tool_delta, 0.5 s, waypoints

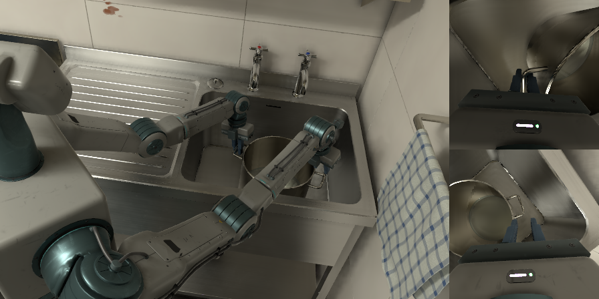R 379 897 873, 31 92 23, 73 -8 -68, 28. L 127 1037 1076, 11 98 -14, 85 -17 -51, 11. Camera 1197, 5 69 72, 100 -7 0

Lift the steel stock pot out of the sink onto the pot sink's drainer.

R500500500 L546502492492511523489
